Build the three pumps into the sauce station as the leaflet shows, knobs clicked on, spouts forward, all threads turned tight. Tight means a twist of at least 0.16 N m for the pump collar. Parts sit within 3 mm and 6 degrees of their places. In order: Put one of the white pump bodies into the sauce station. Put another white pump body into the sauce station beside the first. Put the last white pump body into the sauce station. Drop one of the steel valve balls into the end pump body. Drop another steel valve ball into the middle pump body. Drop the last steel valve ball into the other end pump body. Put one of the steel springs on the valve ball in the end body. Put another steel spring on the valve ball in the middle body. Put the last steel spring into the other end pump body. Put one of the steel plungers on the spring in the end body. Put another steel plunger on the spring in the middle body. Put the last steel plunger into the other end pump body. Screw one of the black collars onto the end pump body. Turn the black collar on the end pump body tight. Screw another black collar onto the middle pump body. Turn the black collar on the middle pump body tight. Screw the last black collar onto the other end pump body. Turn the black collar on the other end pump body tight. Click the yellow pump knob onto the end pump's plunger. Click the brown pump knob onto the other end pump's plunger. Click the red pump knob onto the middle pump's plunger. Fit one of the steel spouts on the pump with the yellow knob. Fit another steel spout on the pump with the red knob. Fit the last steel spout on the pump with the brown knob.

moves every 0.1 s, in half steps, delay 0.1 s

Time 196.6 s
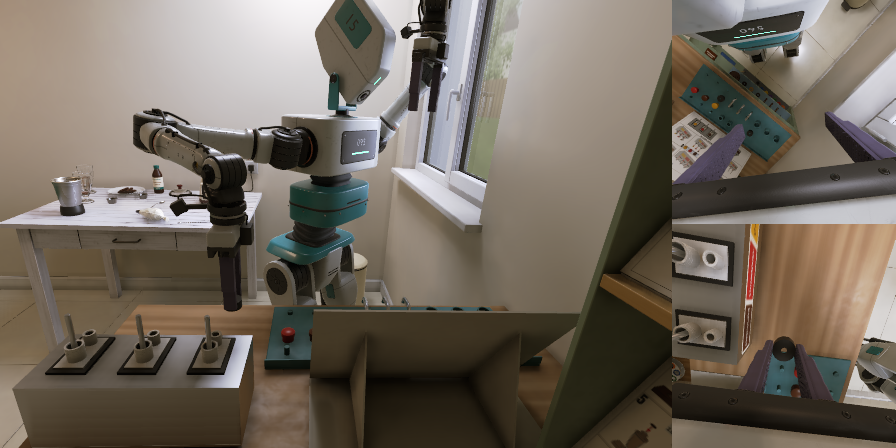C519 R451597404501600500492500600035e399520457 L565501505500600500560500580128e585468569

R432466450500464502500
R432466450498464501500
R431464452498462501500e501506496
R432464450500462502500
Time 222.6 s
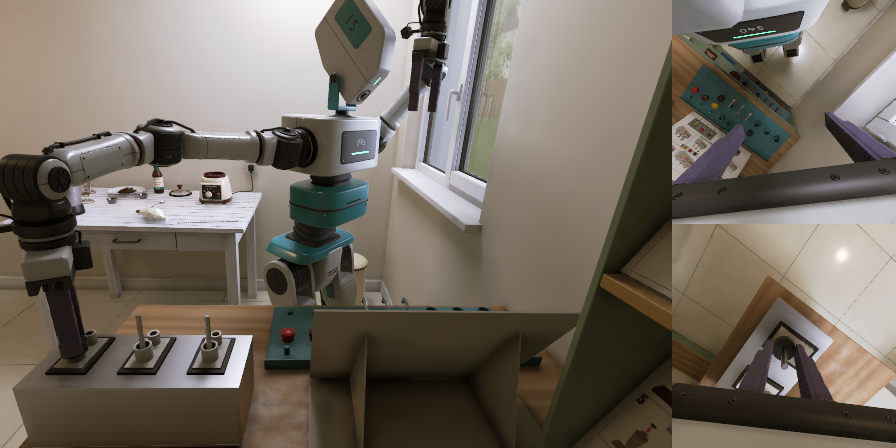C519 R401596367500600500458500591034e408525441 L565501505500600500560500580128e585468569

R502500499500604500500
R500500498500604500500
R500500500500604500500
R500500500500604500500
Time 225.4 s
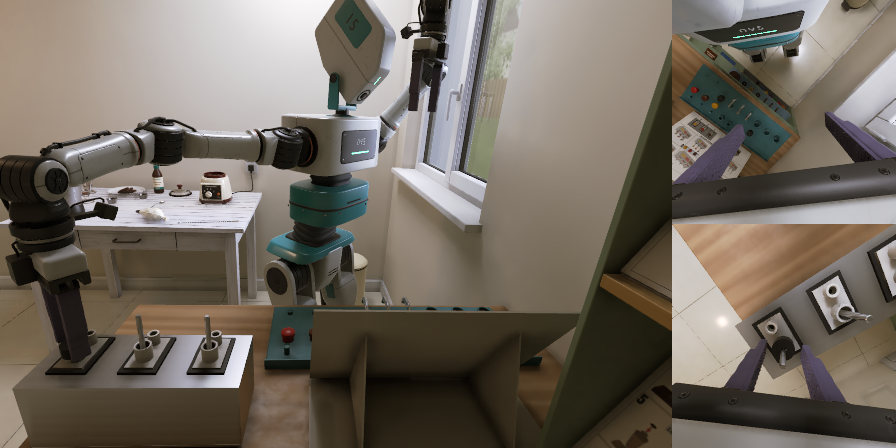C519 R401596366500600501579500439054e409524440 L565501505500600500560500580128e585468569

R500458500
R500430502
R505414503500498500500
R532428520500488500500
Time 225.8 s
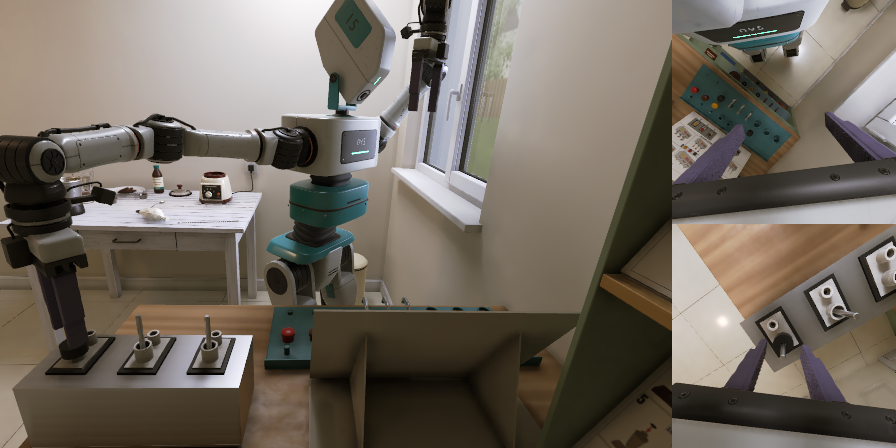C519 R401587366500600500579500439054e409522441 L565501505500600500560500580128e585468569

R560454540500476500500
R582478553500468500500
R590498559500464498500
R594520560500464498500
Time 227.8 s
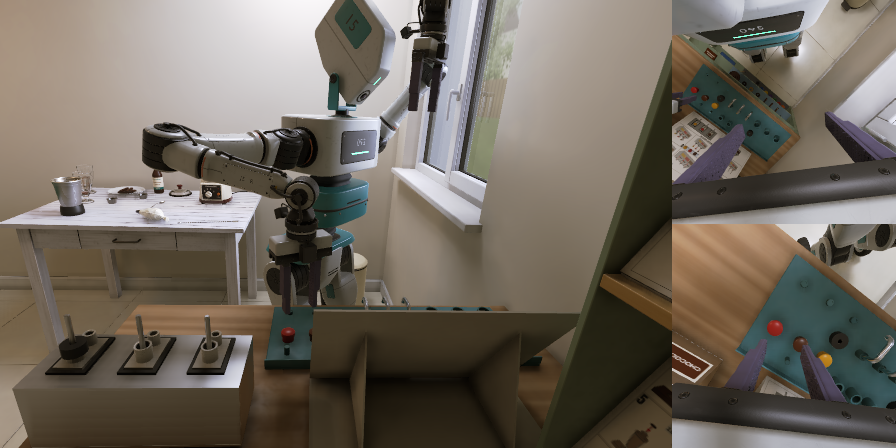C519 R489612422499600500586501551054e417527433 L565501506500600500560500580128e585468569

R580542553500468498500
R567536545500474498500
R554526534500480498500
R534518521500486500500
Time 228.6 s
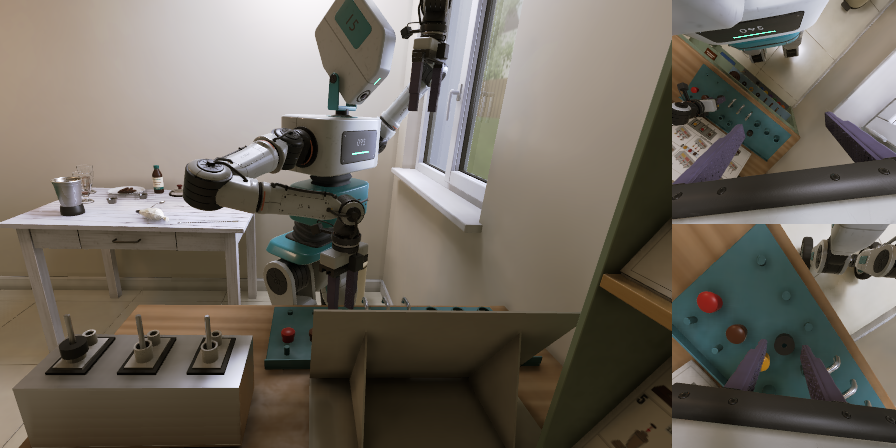C519 R511623437500600500567500574054e440540419 L565501505500600500560500580128e585468569

hold
R500502500
R500516498
R502532499
R502532499
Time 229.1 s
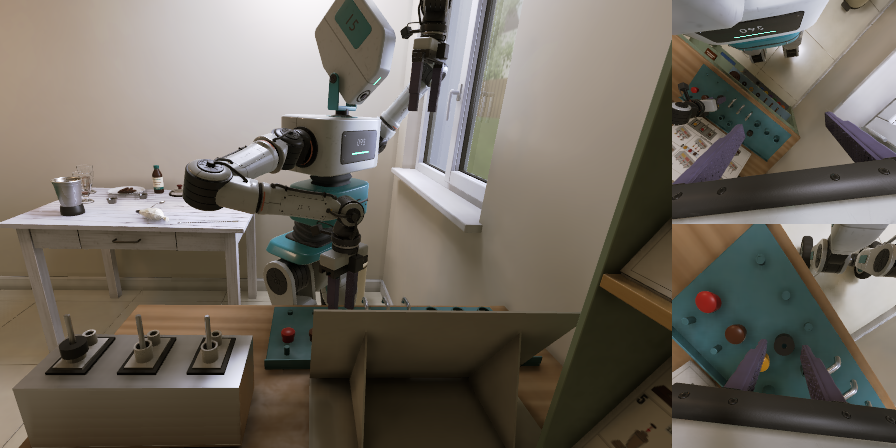C519 R511625437500600500567500574054e440541419 L565501506500600500560500580128e585468569

R502524500
R500512500
hold
hold
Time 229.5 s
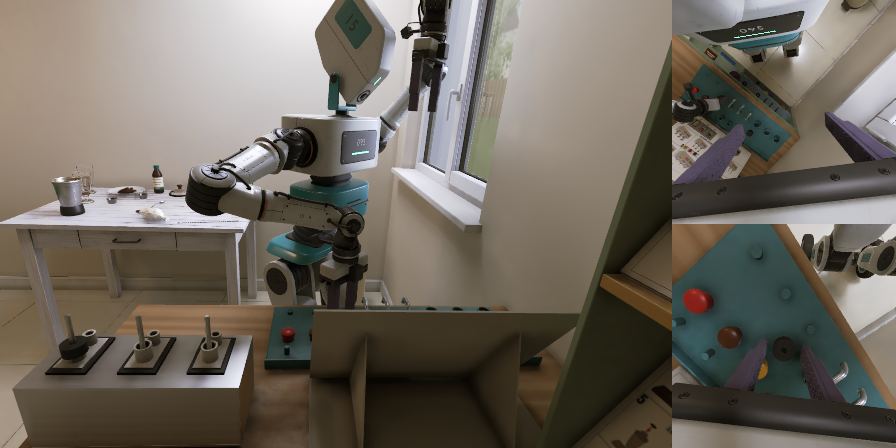C519 R511630437500600500567500574054e441543419 L565501505500600500560500580128e585468569

R500500500500500500460
R500500500500500500460
R500500500500500500460
R500500500500500500460
R500500500500500500490
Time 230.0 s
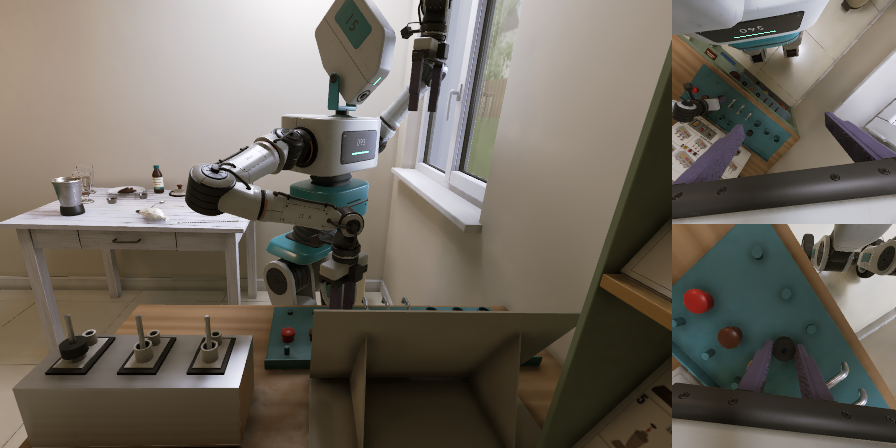C519 R511630437500600500567500574035e441543419 L565501505500600500560500580128e585468569

R500500500500500500490
R500500500500500500490
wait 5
R500480500
R498460500500498500500
R484450488500490500500
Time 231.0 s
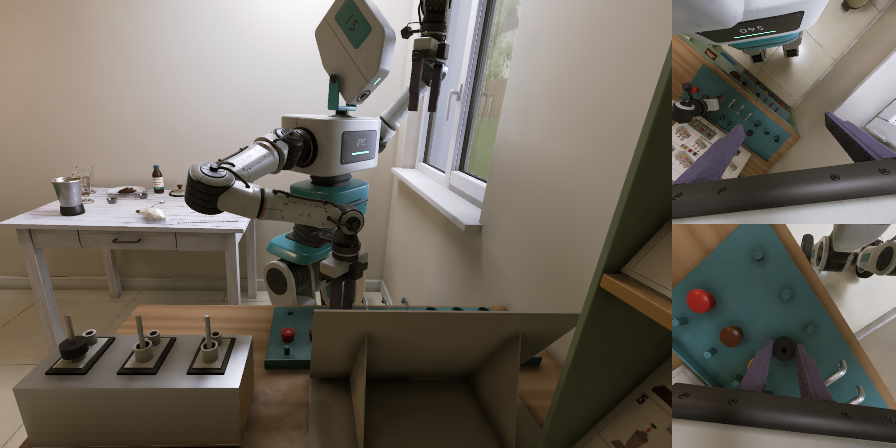C519 R511627437500600500567500574035e441542419 L565501505500600500560500580128e585468569

R469448476500480500500
R455454464500470500500
R448462459500466500500
R445466456500464500500
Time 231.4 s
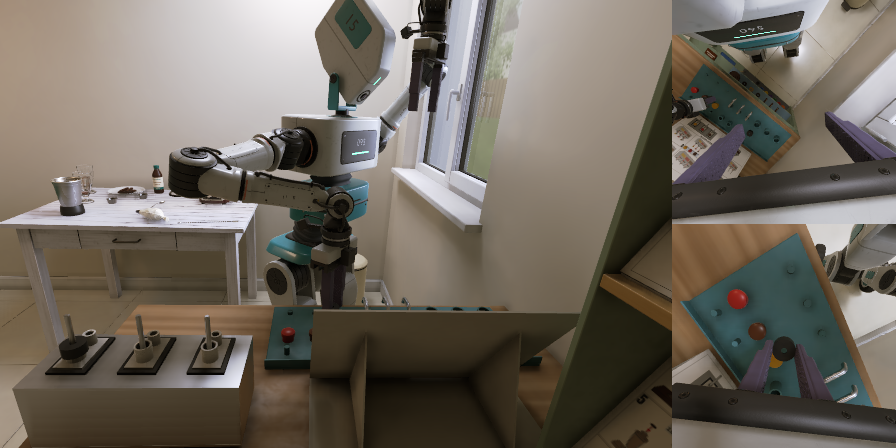C519 R504617431500600500553500585035e432536422 L565501505500600500560500580128e585468569

R443468455500462502500
R443468455500462502500
R445468456500464502500
R445468456500464502500e456486537
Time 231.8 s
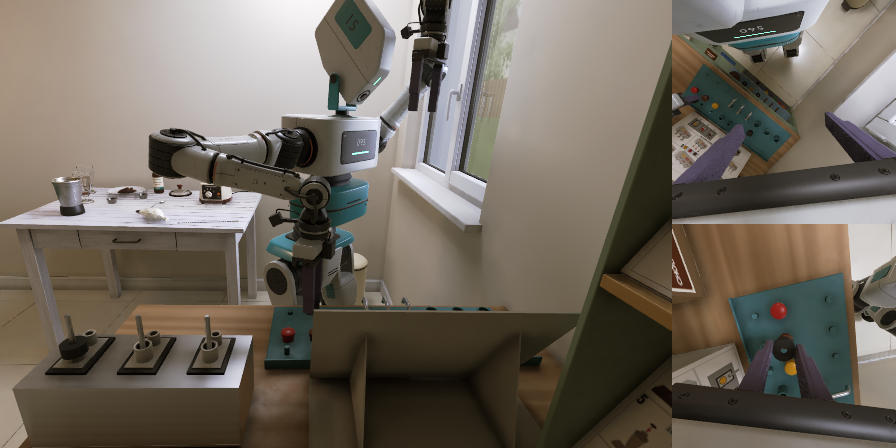C519 R491610421500600500527500596035e419528430 L565501505500600500560500580128e585468569

R444466453500462500500
R443466455500462500500
R443468455500462502500
R445468456500462502500
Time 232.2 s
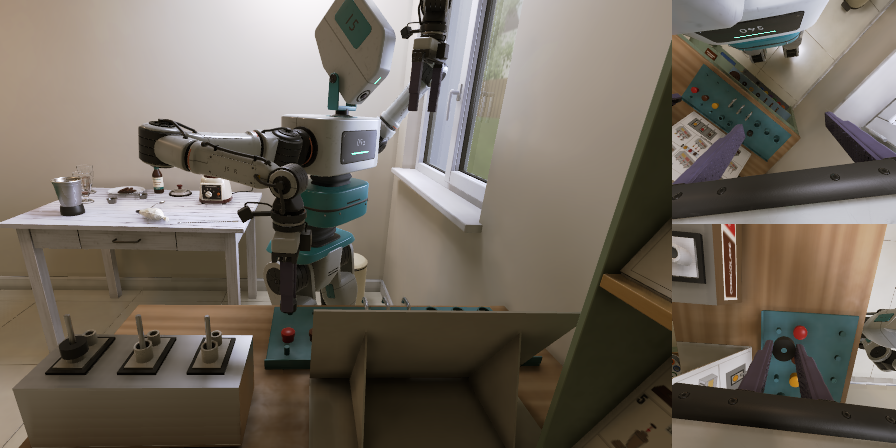C519 R479602411500600500500500600035e411525439 L565501505500600500560500580128e585468569

R445468456500462502500
R445468456498464500500
R443468455498464500500
R443468455500462502500
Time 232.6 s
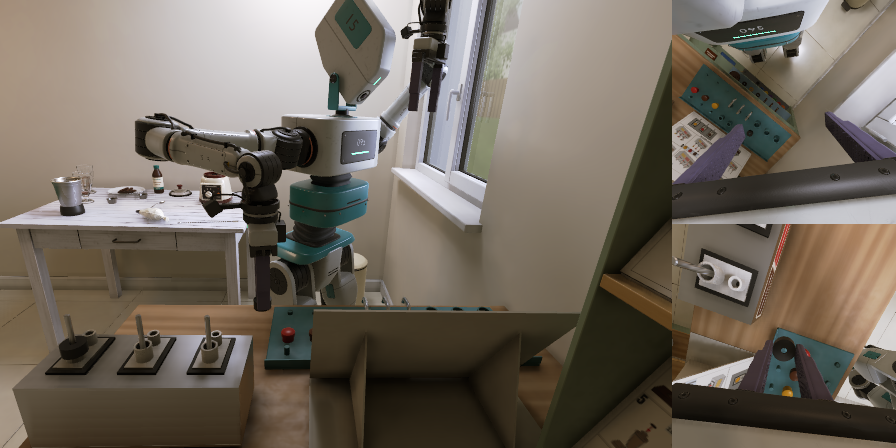C519 R467595401501600500472500596035e406522444 L565501505500600500560500580128e585468569

R445468456500462502500
R445466454500462500500
R443466455500462500500e497506503
R445468456498464501500
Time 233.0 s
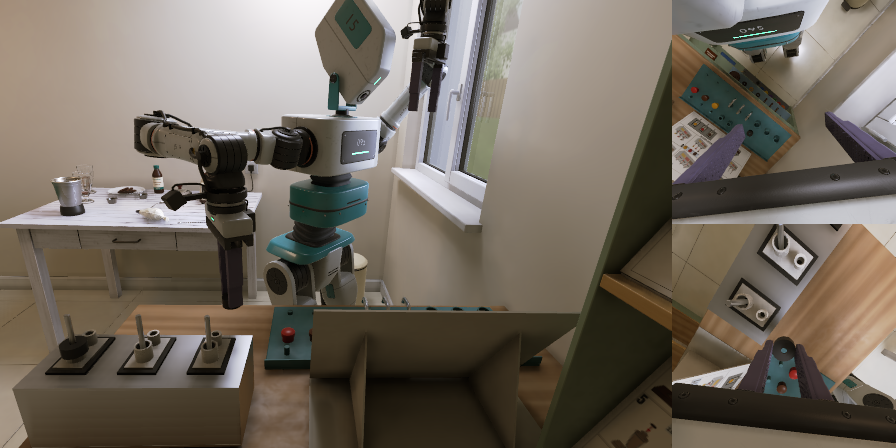C519 R455588392500600501446500584035e404521447 L565501505500600500560500580128e585468569

R445468456498464501500
R443468455500462502500
R445468456500462502500
R445468456500462502500
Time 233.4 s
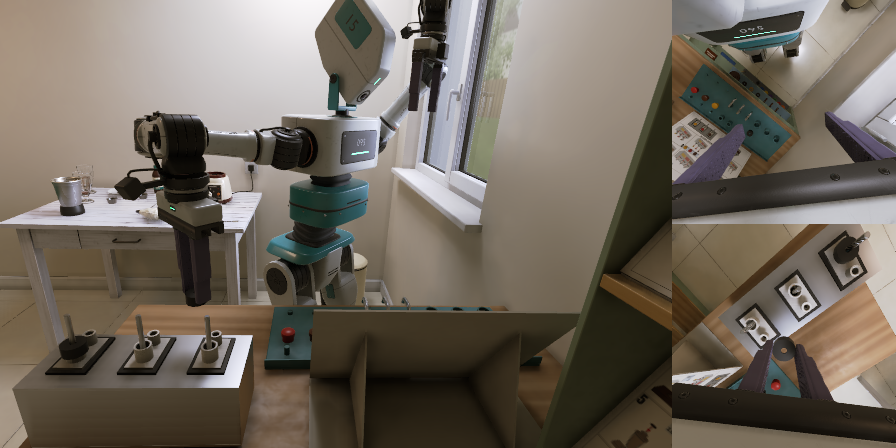C519 R443581382500600500425500566035e405522447 L565501506500600500560500580128e585468569

R445468456498464500500
R450472461498468500500
R459476467500472502500
R473484477500480502500
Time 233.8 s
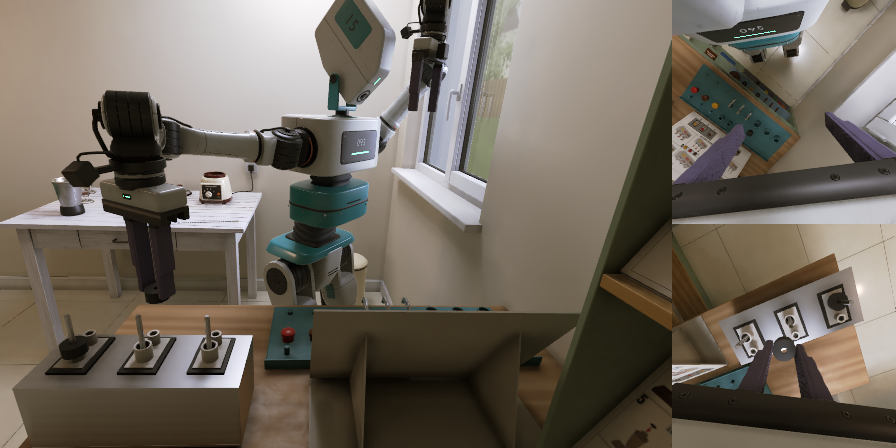C519 R431574373501600500411501545035e407522443 L565501505500600500560500580128e585468569

R483490486500488502500
hold
hold
hold
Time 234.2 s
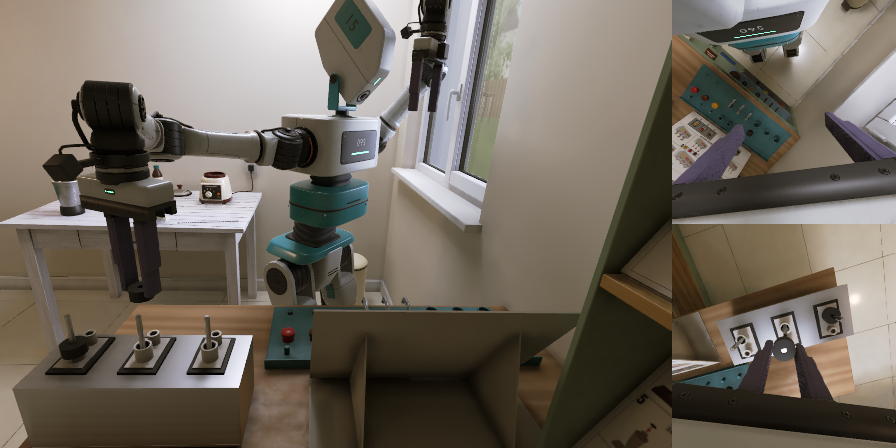C519 R428572370500600500407500537035e409523441 L565501506500600500560500580128e585468569

R496512493
R495526488
R495534486
R497534489
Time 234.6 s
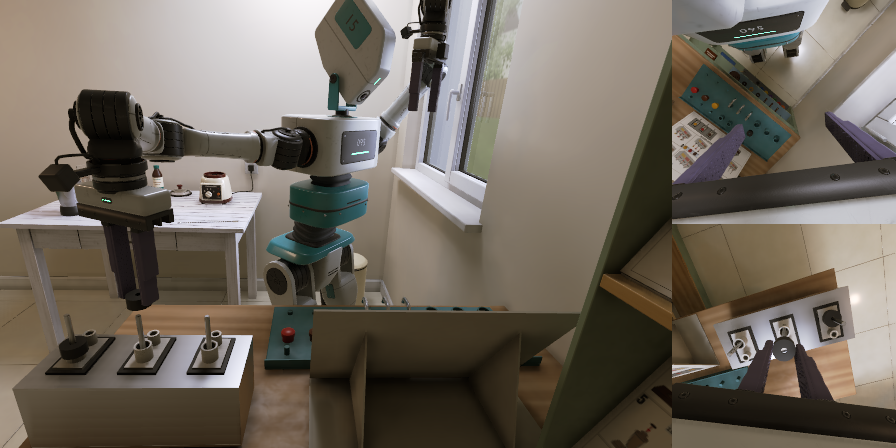C519 R427576369500600501407500538035e410523440 L565501505500600500560500580128e585468569

R498530493498500500500
R499526498
R500524500
R500524500
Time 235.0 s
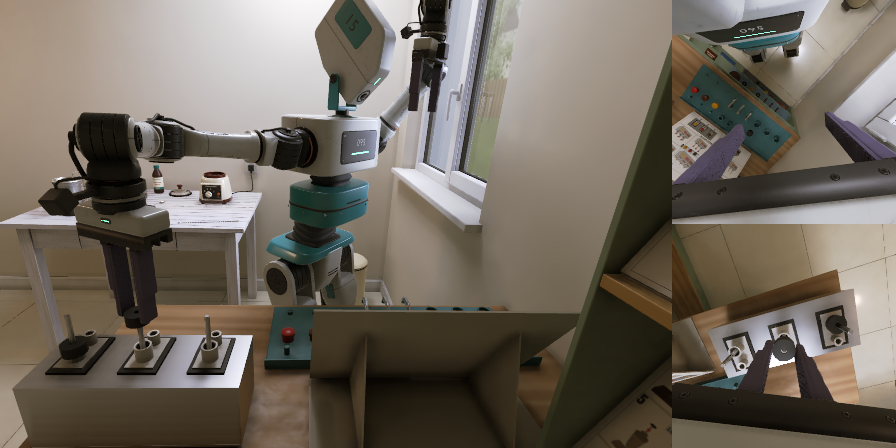C519 R427582368500600500407500538035e410523440 L565501506500600500560500580128e585468569

R500532500
R500542502
R500540500
R500530500
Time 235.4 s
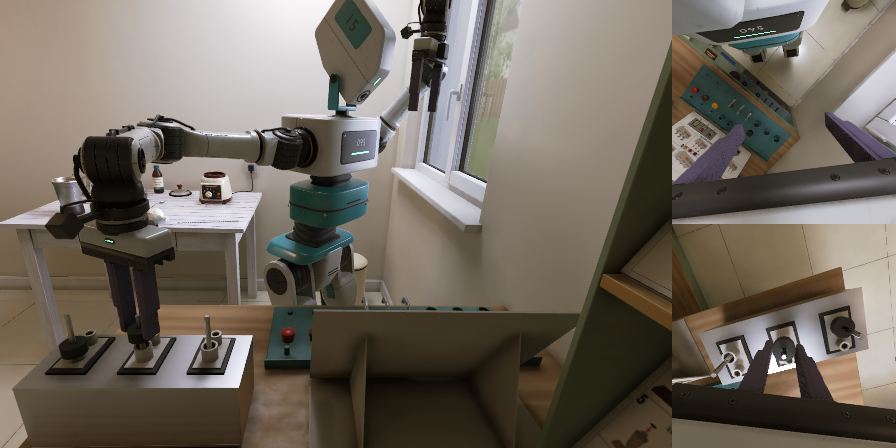C519 R427590368500600500407500538035e409523441 L565501505500600500560500580128e585468569

R500520500
R500514500
hold
hold
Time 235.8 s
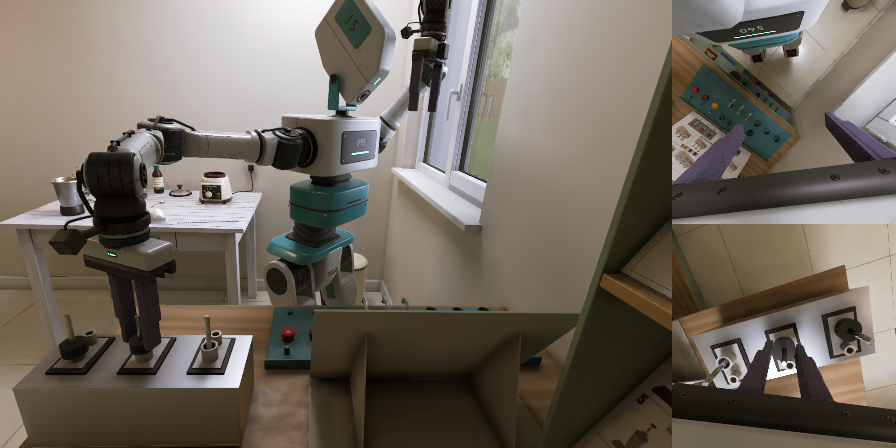C519 R427594368500600500407500538035e409523441 L565501506500600500560500580128e585468569

hold
R500502500500544500500e500504498
R500502498500590500500
R500502498500608500500
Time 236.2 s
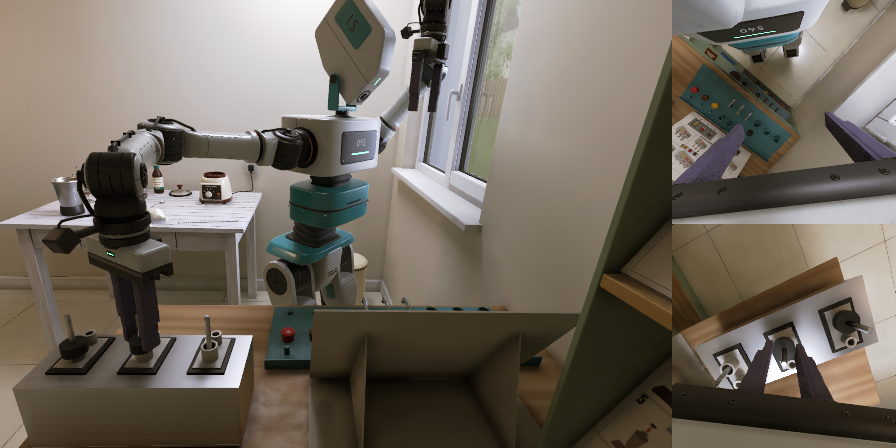C519 R427594368500600500418500557035e409524441 L565501506500600500560500580128e585469569

R500502500500610500500
R500502500500608500500
R500502498500608500500e500504498
R500502498500608500500
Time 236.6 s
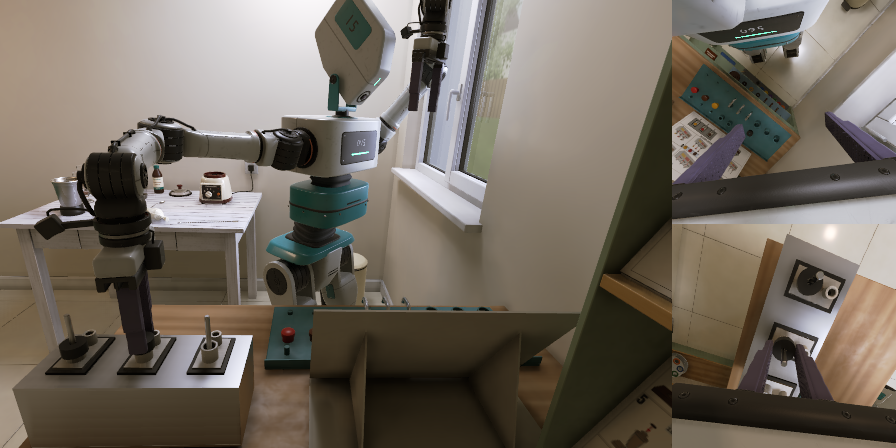C519 R427594367500600500486500599035e409523441 L565501506500600500560500580128e584469569

R500502498500608500500
R500502500500608500500
R500502500500608500500
R500502500500608500500
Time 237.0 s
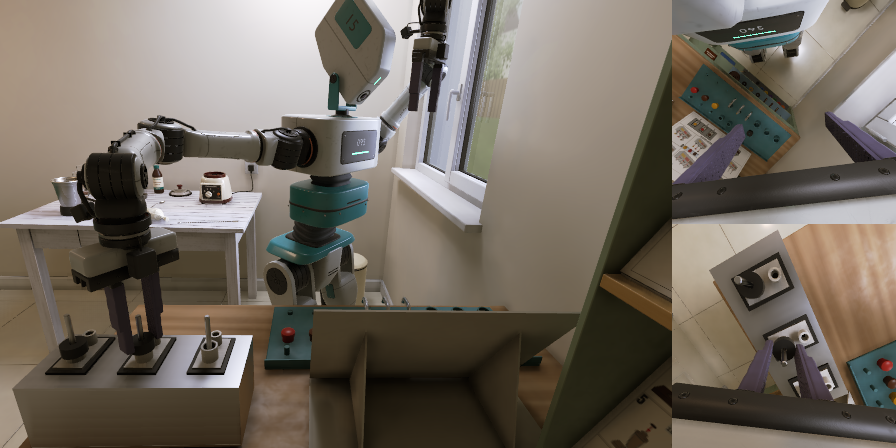C519 R427594367500600500562500578035e409523440 L565501506500600500560500580128e585468569

R500502500500608500500
R500504500500608500500
R500504500500608498500e500502498
R500504500500608500500
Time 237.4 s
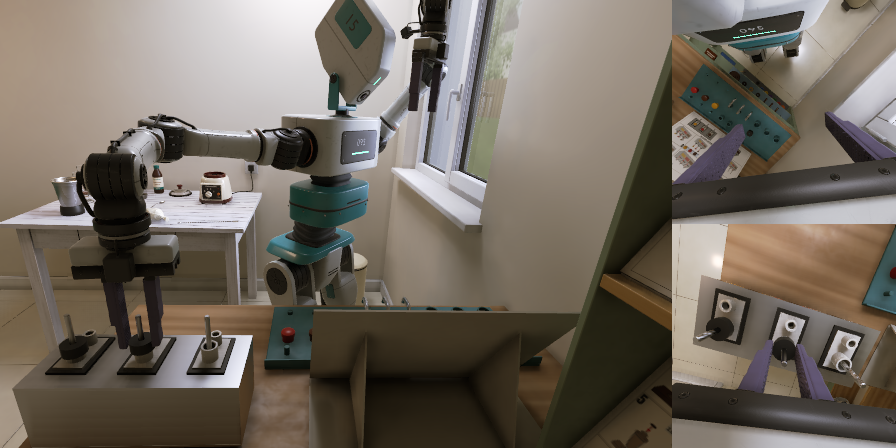C519 R427594367500600500600500508035e410522440 L565501506500600500560500580128e585468569

R500502500500608500500
R500502500500608500500
R500504500500608500500
R500502500500608500500e497506503
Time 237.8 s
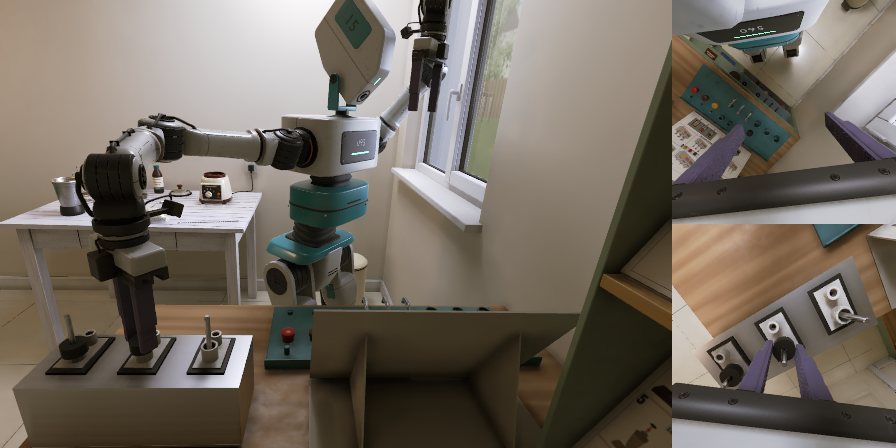C519 R427594367500600500574500433035e410522440 L565501506500600500560500580128e585468569

R500502500500608500500
R500502500500606500500
R500502500498608500500
R500502500500608500500
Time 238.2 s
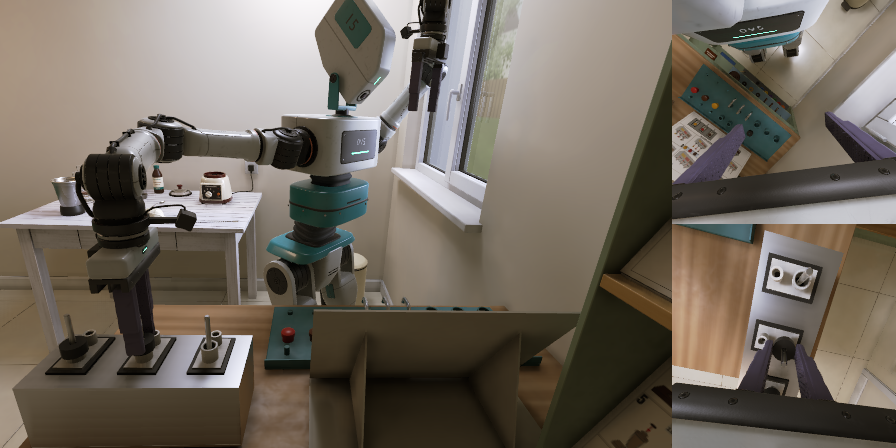C519 R427594367500600500503500400035e410522440 L565501506500600500560500580128e585468569

R500502500500608500500
R500502500500608500500
R500502500500600500500
R500502500500562500500
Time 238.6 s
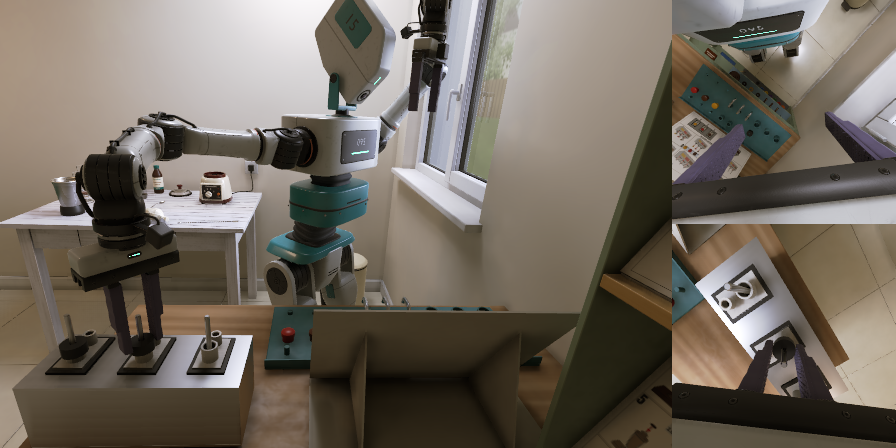C519 R427595368500600500430500429035e410521440 L565501506500600500560500580128e585468569

R500502500500522500500
R500502500500504500500
hold
R500502500500500500510
hold
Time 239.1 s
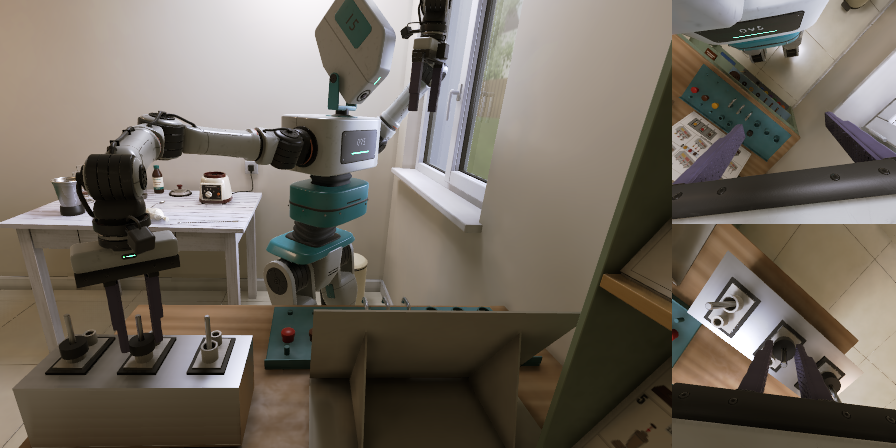C519 R427595368500600500418500443035e409521441 L565501506500600500560500580128e585468569

hold
hold
R500500500500492500500
R500500500500454500500
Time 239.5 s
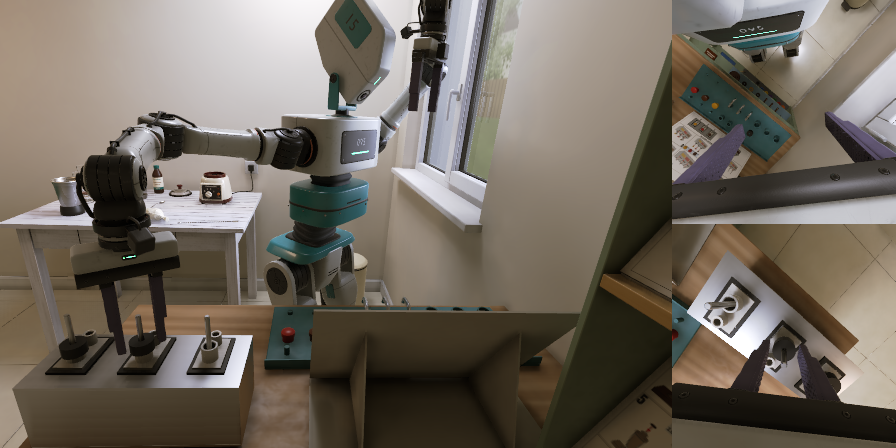C519 R427595368500600500418500443045e409521441 L565501505500600500560500580128e585468569

R500500498500414500500
R500500498500396500500
R500500500500392500500e497510503
R500500500500392500500
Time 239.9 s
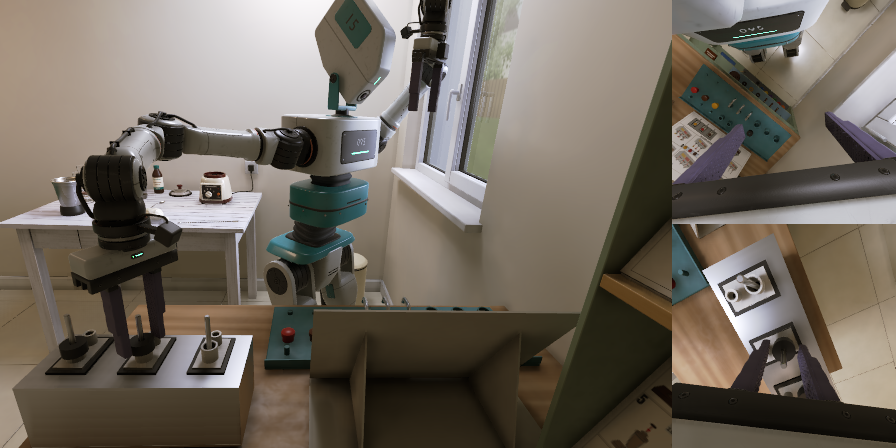C519 R427595367500600500458500409045e410521440 L565501505500600500560500580128e585468569

R500498498500392500500
R498500500500392500500
R500500500500392500500
R500500500500392500500
